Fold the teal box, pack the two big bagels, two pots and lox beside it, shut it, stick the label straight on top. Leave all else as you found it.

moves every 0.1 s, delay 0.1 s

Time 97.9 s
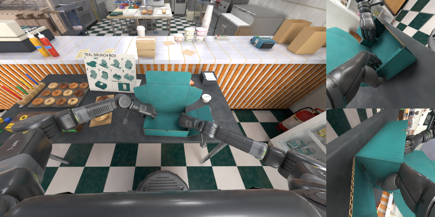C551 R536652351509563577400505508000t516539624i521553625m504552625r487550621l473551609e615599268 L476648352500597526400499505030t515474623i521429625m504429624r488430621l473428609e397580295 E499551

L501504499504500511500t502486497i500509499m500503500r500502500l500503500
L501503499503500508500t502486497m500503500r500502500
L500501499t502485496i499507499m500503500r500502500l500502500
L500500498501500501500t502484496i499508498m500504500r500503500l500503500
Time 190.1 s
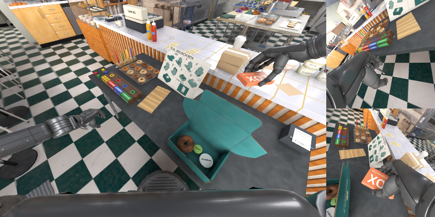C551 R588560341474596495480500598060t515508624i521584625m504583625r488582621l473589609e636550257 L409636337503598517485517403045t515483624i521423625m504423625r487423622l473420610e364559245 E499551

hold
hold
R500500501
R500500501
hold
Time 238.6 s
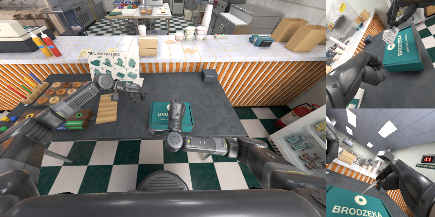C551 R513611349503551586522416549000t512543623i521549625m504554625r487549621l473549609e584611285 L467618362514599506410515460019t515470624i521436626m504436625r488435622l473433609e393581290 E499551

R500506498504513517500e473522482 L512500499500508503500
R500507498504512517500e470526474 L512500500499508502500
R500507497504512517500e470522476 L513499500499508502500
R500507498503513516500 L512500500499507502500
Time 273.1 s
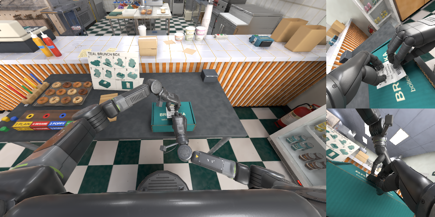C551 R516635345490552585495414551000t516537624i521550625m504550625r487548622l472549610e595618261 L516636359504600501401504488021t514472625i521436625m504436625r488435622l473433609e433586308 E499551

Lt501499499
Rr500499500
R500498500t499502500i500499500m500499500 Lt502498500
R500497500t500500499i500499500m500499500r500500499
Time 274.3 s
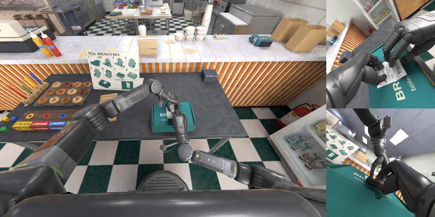C551 R516633344490551585495414551021t515525624i521562625m504561625r488558621l472562610e596618260 L516636359503600501401503488019t519471624i521436625m504436625r488435622l473433609e433586308 E499551

R501491473r500505500e508498490 Lt496499500
R502488471t500503499m500501501 Lt494501500
R503489475t500505499 L498504500500500500500t493503501
R501492485t500506499 Lt492505501i500499500
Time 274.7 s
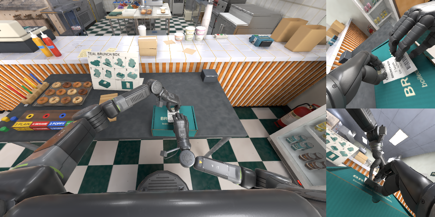C551 R517630335490551585495414551027t515521625i521563625m504563625r488564621l473566610e599617256 L517636359504600501401504488015t520466623i521437625m504436625r488435622l473433609e433586307 E499551

R500495493t500508499 Lt492506501
Rt500509499 L497504500t492507501
Rt500505499 Lt493507501
Lt493508501
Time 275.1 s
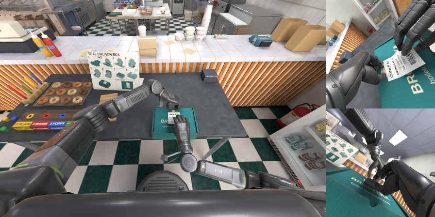C551 R517628332490551585495414551020t515528624i521563625m504563626r488564621l473566610e599617255 L517636359504600500401504488016t517467624i521436625m504436625r488435622l473433609e433586308 E499551

Lt493509501
Rt500501500
R499500497t500500501 Lt493509501
R499501492t500499501 Lt494509502
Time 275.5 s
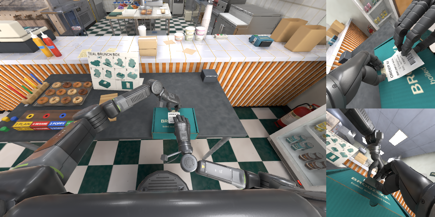C551 R517628332490551585495414551018t515530623i521563625m504563626r488564621l473566610e599617255 L517636359504600500401504488018t515469623i521435625m504436625r488435622l473433609e433586308 E499551

R499502488 Lt494509502
R499502487t500499500
R499501491 Lt496508501
R499500496t500498500
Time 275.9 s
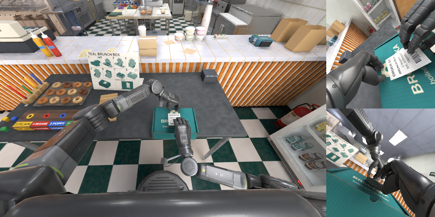C551 R517629328489551585495414551019t515529624i521563625m504563626r488564621l473566610e600617253 L517636359503600501401504488020t513471625i521435625m504436625r488435622l473433609e433586308 E499551

hold
Rt501499500 Lt498506501
Rt501499500 Lt499505501
hold
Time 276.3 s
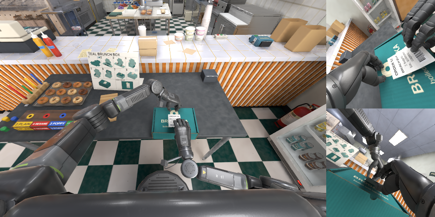C551 R517629327490551585495414551021t515527624i521563625m504563626r488564621l473566610e600617252 L517636359503600501401503488023t512473625i521435625m504436625r488435622l473433609e433586308 E499551

Lt500503500
R499501502 Lt501502500
hold
R499500502 Lt502501501
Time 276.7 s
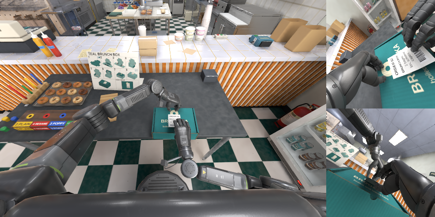C551 R517629328490551585495414551021t515527624i521563625m504563626r488564621l473566610e600617252 L517636359503600501401503488023t513474624i521435625m504436625r488435622l473433609e433586308 E499551

Lt502500501
hold
Rt499500500 Lt502499500
L499504498t503499500
Rt499501500 L503495495
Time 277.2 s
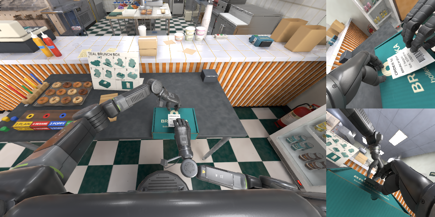C551 R517629328490551585495414551021t515527624i521563625m504563626r488564621l473566610e600617252 L516636359503600501401503488022t513473625i521435625m504436625r488435622l473433609e433586308 E499551

L506487487t503499500
L506486472t501498500
L503493461
L500504467
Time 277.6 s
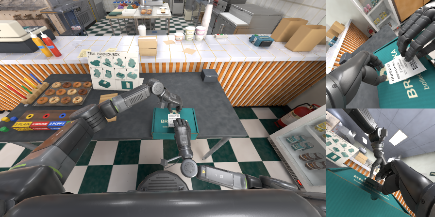C551 R517630328489552585495414551021t515528624i521563625m504563626r488564621l473566610e599617252 L518632351503600501401503488021t516472625i521435625m504436625r488435622l473433609e430586307 E499551

Rt500500501 L499510484
Rt501500501 L499512496
L500510500
Rt501500500 L500505500
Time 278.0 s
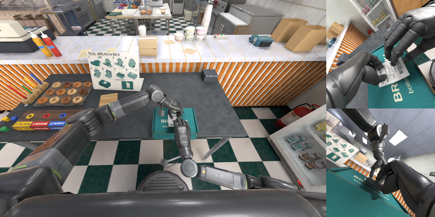C551 R517629328490551585495414551021t515528625i521563625m504563626r488564621l473566610e600617252 L519636346504600501401504488020t516471625i521435625m504436625r488435622l473433609e427589305 E499551

R499500498t500499500 Lt499499499
R499500493
R499501488 Lt498499499
R500501484t500500499
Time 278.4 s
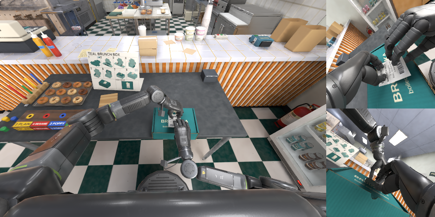C551 R517630326490551585495414551022t515527625i521563625m504563626r488564621l473566610e600618251 L519636346503600500401503488018t516469624i521435625m504436625r488435622l473433609e427589305 E499551

R500501485 Lt497502501
R499499490
R499499496t500501500 Lt497503501
Rt500503500 Lt497504501
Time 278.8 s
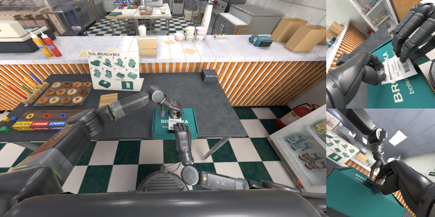C551 R517630322490551585495414551021t515527624i521563625m504563626r488564621l473566610e600618249 L519636346503600501401504488017t515468624i521435625m504436625r488435622l473433609e427589305 E499551

hold
Lt498505501
R500499502 L498502502
R500499506 L497501505500499500500
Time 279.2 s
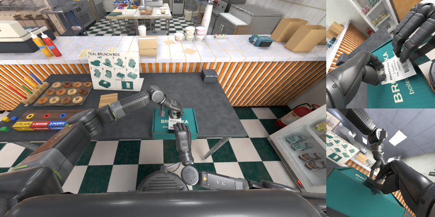C551 R517630322490551585495414551019t515530624i521563625m504563626r488564621l473566610e600618249 L519636346504600501401504488018t516469624i521435625m504436625r488435622l473433609e427589305 E499551

R500499509e500499508 L497501508500498500500t497506501
R499500510 L497501509500498500500
R499500509 L497501509500498500500
R500499509 L497502509500498500500
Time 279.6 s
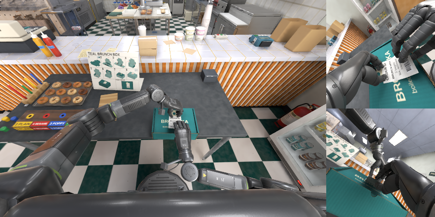C551 R517630325490551585495414551018t515530624i521563625m504563626r488564621l473566610e600617252 L518636348503600500401503485021t515472625i521435625m504436625r488435622l473433609e428589305 E499551

R500499509 L497502509500497500500
R500499509 L497502509
R500499507 L497502507501498500500t496502500
hold
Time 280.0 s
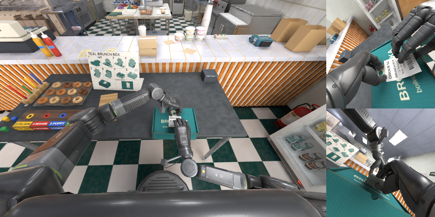C551 R518630329490551585495414551018t515530624i521563625m504563626r488564621l473566610e600617253 L518636351503600500402503482022t516472625i521435625m504436625r488435622l473433609e428588306 E499551

Lt496501500
R499500500
Lt497500500
Rt500503500i500497500m500496500r500497500l500496500
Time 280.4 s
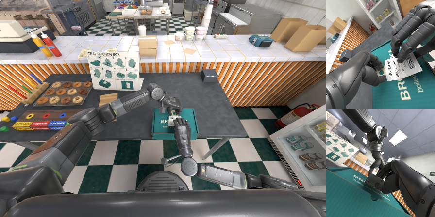C551 R518630329490551585495414551018t515530624i521563625m504563626r488564621l473566610e600617253 L518636351503600501402503482022t514473625i521435625m504436625r488435622l473433609e428588306 E499551

R499499497t500505500i500495500m500494500r500495500l500494500 Lt498499500
R500499494i500495500m500494500l500494500 Lt499499500
R500499492t499505500i500495500m500494500r500495500l500494500
R500500493t499504500i500495500m500494500r500495500l500494500 Lt499499500
